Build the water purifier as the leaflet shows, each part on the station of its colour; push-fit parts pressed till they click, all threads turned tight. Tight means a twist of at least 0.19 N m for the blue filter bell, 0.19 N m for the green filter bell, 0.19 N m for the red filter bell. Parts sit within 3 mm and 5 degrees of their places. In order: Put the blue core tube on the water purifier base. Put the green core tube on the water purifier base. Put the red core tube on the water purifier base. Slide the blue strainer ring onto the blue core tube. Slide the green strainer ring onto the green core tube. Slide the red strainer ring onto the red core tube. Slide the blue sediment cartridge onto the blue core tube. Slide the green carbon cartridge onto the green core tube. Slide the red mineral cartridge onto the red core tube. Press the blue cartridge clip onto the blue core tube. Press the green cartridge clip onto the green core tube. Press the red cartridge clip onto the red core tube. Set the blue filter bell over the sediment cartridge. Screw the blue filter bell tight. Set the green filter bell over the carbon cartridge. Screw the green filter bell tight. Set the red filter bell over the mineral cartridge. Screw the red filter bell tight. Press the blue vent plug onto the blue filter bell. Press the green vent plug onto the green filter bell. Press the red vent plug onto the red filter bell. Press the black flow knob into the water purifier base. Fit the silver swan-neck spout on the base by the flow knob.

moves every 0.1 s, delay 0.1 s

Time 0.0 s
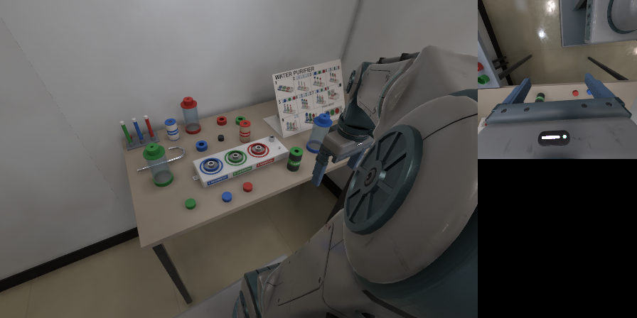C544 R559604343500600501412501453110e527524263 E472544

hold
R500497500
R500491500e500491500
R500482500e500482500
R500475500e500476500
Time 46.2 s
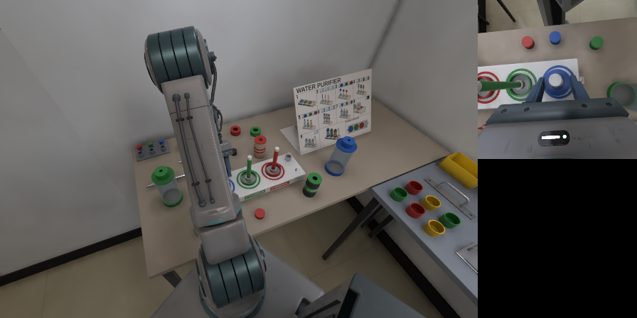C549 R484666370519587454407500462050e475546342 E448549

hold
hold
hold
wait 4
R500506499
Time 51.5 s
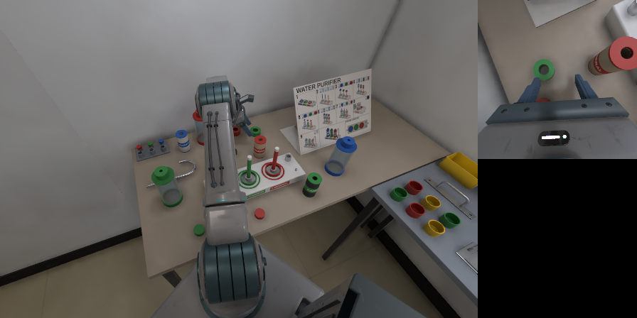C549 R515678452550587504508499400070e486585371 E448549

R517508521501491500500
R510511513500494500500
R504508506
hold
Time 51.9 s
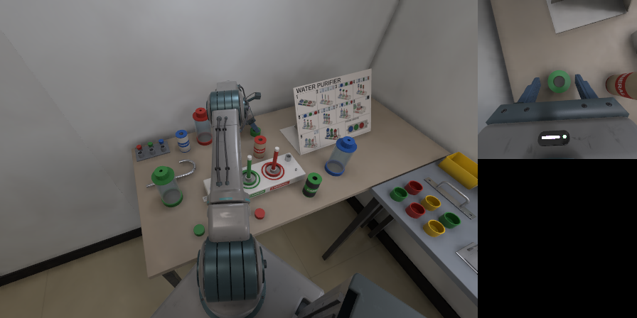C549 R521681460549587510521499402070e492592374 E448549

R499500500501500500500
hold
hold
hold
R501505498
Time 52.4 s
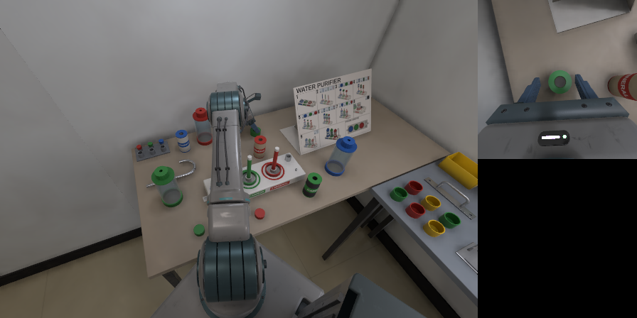C549 R521682460549587511521500402070e492593374 E448549

R501511496
R501515496
R500513498
R500508499
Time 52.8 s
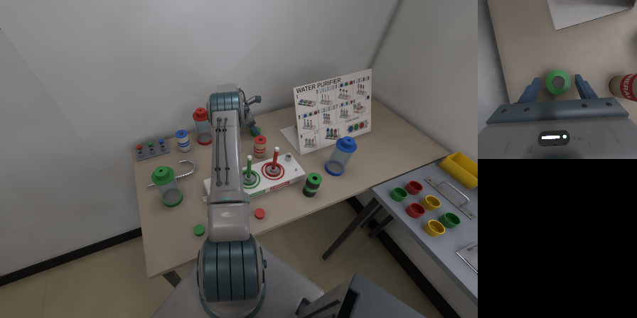C549 R522685459549587511521500402070e492594374 E448549

hold
hold
R500499500500500500477
hold
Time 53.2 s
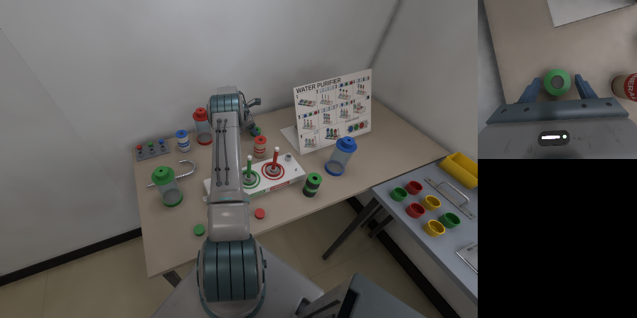C549 R522687459549587511521500402070e492595374 E448549

R500500500
hold
R500491499
R500476498500500500494
R499461492500504500500
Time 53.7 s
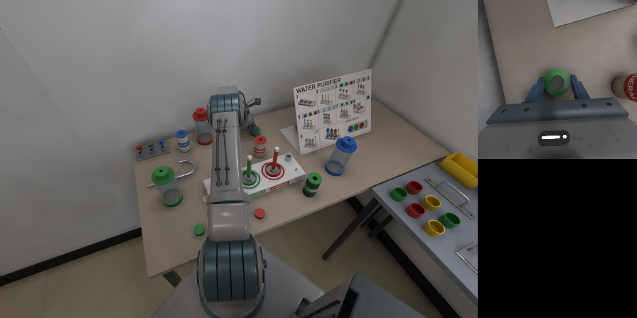C549 R522686458549587510521500402052e492595374 E448549

R498454483500510500500
R497455474500515500500
R497461468500519500500
R496468463499521500500
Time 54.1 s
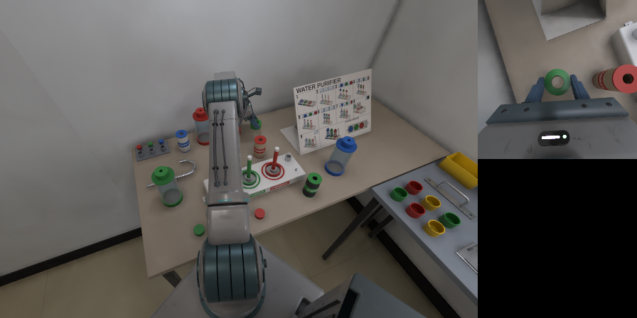C549 R521669453550587505510501400052e491581370 E448549

R495475462499521500500
R495479461499521500500
R496481460500521500500
R495483461500521500500
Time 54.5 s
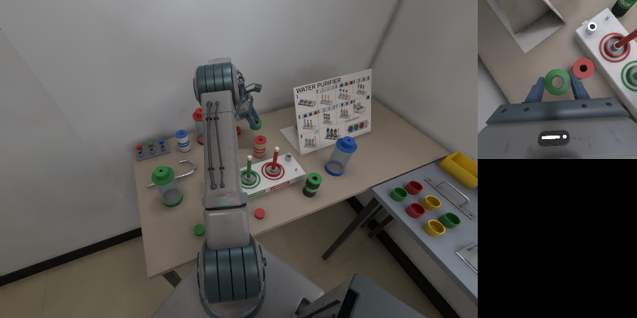C549 R519658438549587491481500402052e488569364 E448549

R494484461499521500500
R494485462499521500500
R494484462500521500500
R494484462500521500500
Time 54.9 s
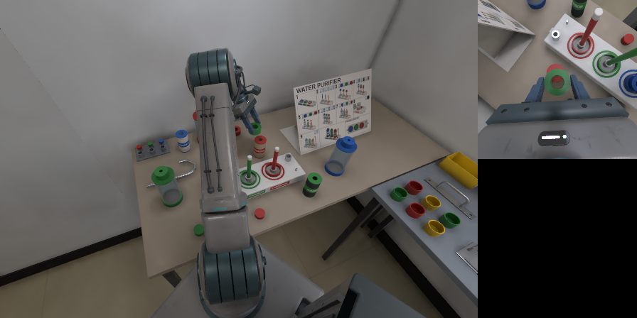C549 R517651422544587477453500412052e487559357 E448549

R494484462499520500500
R494484462499520500500
R493483461500521500500
R493482459500521501500
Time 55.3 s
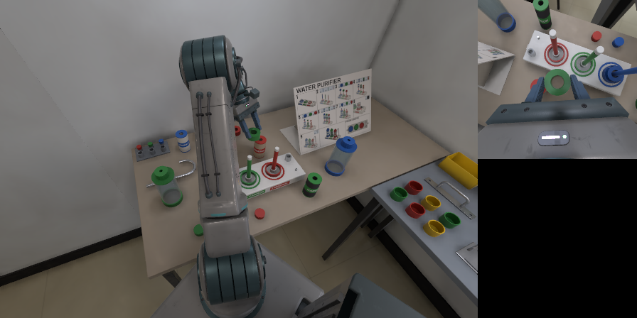C549 R514645406536587465430500428052e487551350 E448549

R492482458500520501500
R493484459500519500500
R493489461499517500500
R494500469499513500500
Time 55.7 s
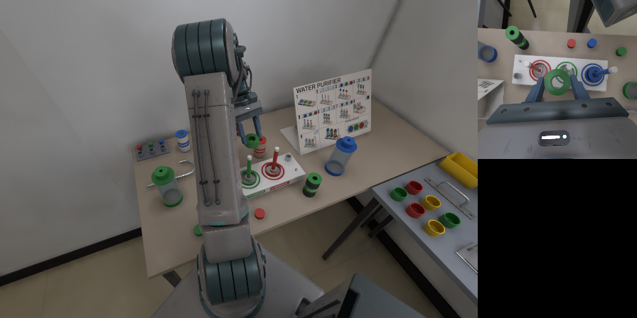C549 R511638390524587457413500451052e487541340 E448549

R497514480499507500500
R499529490500503500500
R499543497
R500549500
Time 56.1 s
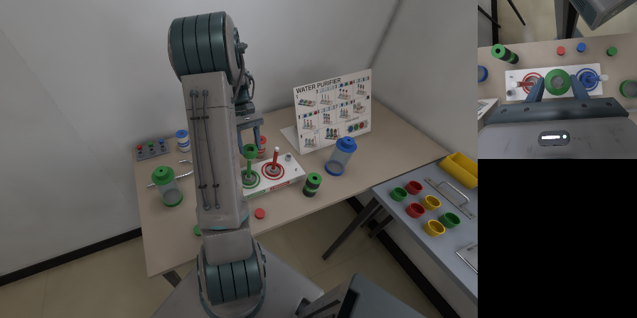C549 R510643380519587454407500462052e488539337 E448549

R500548501
R500540500
R500530500
R500519500
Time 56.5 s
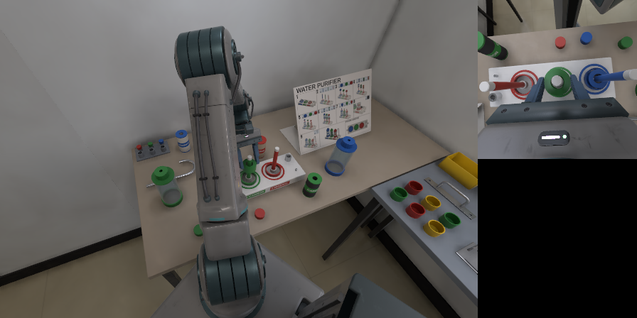C549 R510662380518587454407500463052e486548347 E448549

hold
R500502500
hold
hold
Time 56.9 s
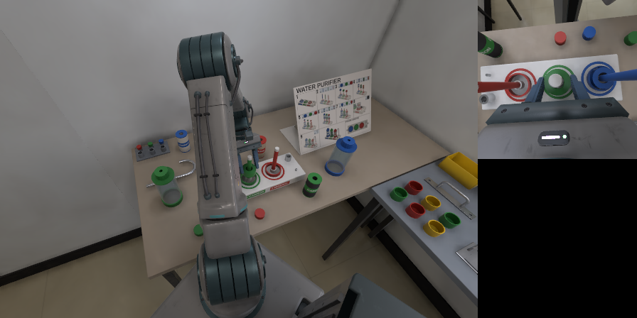C549 R510667380518587454407500463052e486550349 E448549

hold
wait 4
R499505499
R499511499
R499513499
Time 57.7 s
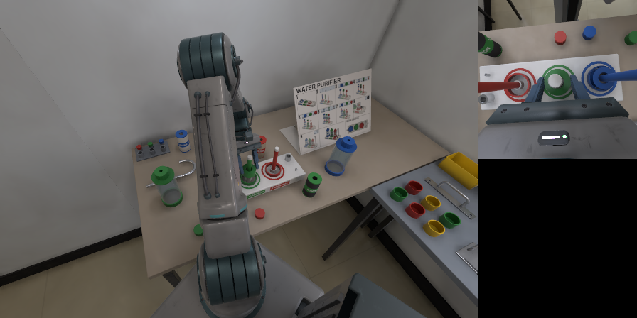C549 R509669380518587454407500462052e486551351 E448549

R500511500
R500508500
R500506500
R500505500
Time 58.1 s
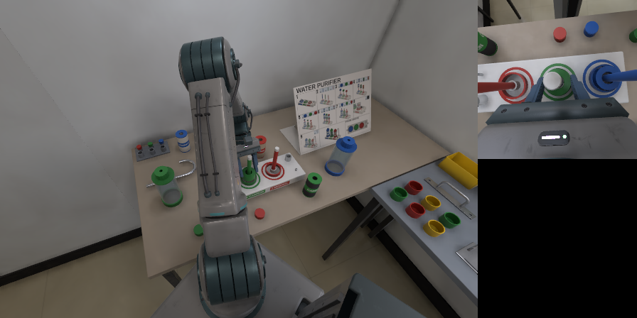C549 R509672380518587454407500463052e486553352 E448549

R500505499
R500504500
R500504500
R500505500
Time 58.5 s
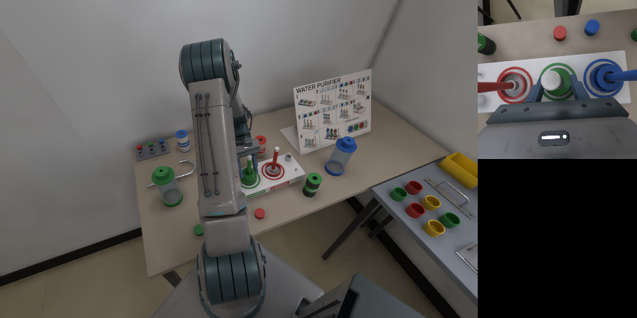C549 R509673380519587454407500463052e486554353 E448549

hold
hold
hold
R501503499
R502503500
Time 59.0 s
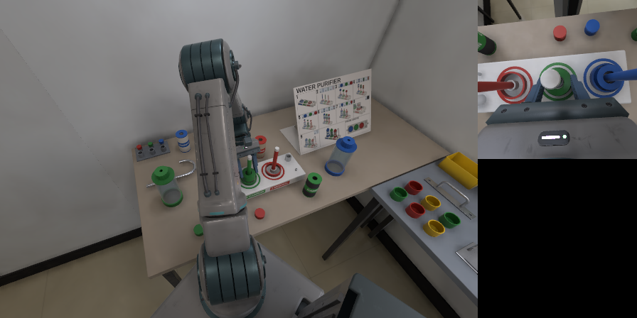C549 R509673380519587454407500462052e486554353 E448549

hold
R501502501
R499499501
R498499500
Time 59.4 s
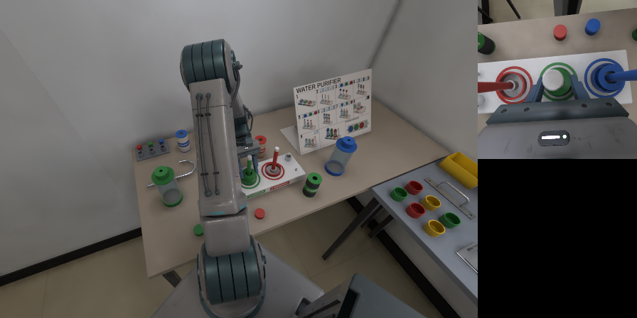C549 R510674380518587454407500463052e486554353 E448549

hold
R499500499
R500500498
hold
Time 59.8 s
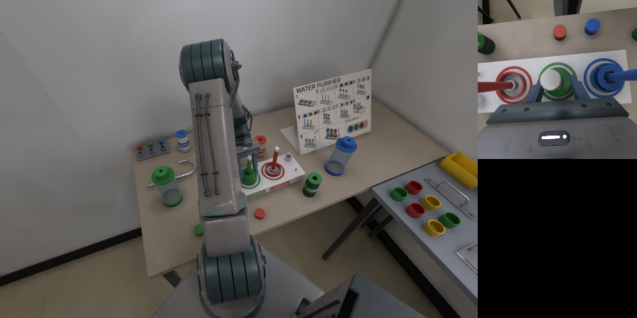C549 R509674380518587454407500462052e486554353 E448549

R501500499
R502500499
R502500500
R501500501
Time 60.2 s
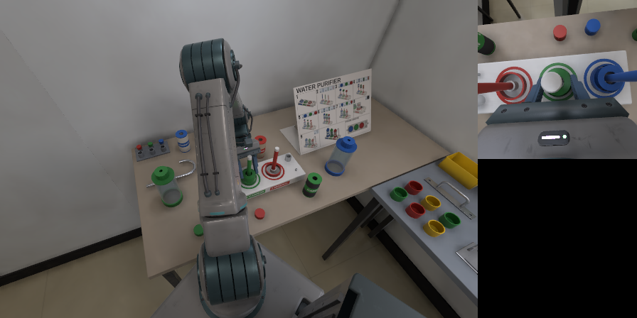C549 R510674380518587454407500462052e486554353 E448549

R500501501
hold
R499501500
hold
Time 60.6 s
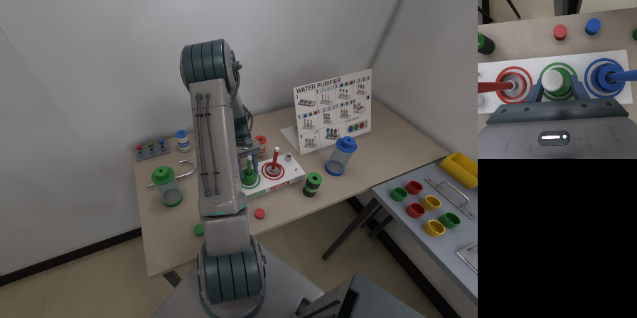C549 R510674380518587454407500463052e486554353 E448549

hold
hold
R500504500
R500507500
R500507500
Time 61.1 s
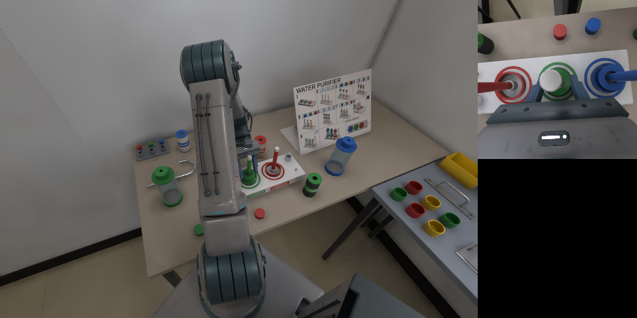C549 R509676380518587454407500463052e486555354 E448549

R500504500500500500516
hold
hold
hold
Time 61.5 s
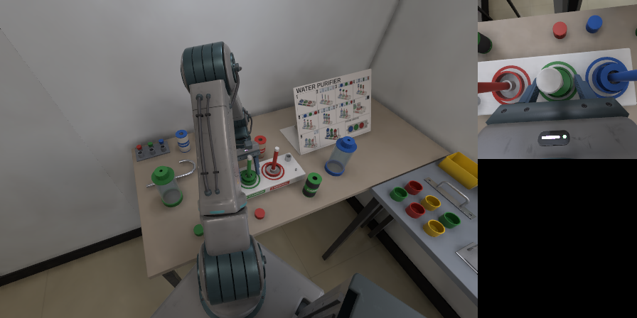C549 R509677380518587454407500463068e486556355 E448549

R500498500
R500489501
R499481503500502500500
R497482511500508500500
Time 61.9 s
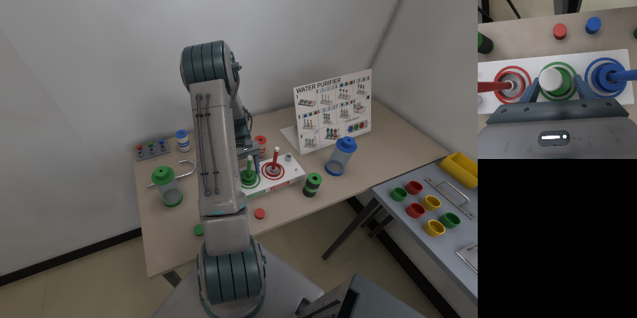C549 R509674380518587454407500463068e486555354 E448549

R495490519500514500500
R495498525500518500500
R494501526500520500500
R494501525500520500500
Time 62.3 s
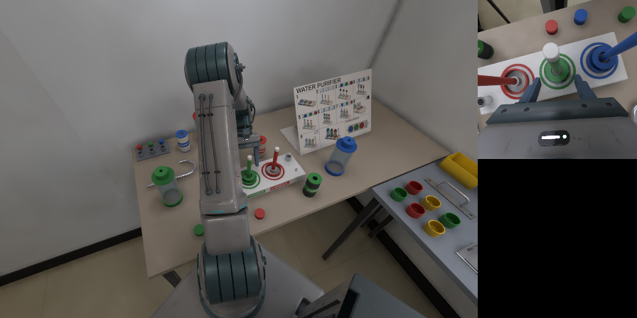C549 R508671388509587451402500482068e488556355 E448549

R494501524500520500500
R494502523500520500500
R494502523500520500500
R494501523500520500500
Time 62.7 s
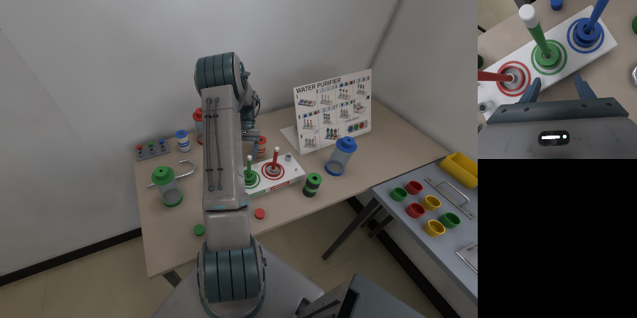C549 R505671399493587451401500514068e491565362 E448549

R494501523500520500500
R494502523501520500500
R495502522501520500500
R495501522500520500500
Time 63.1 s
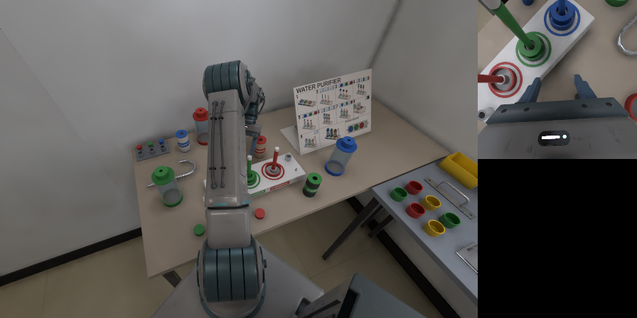C549 R503672407481587454408500538068e494569364 E448549

R495501522500519500500
R495502522500519500500
R495501522500520500500
R495501523500520500500
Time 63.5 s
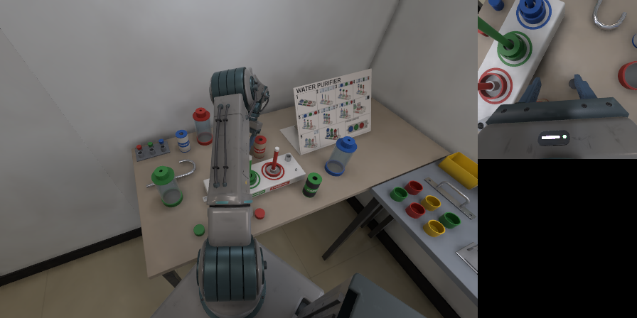C549 R501672416469587461421500562068e497575367 E448549

R495501523501520500500
R495501523501520500500
R496501523501520500500
R496501523500520500500
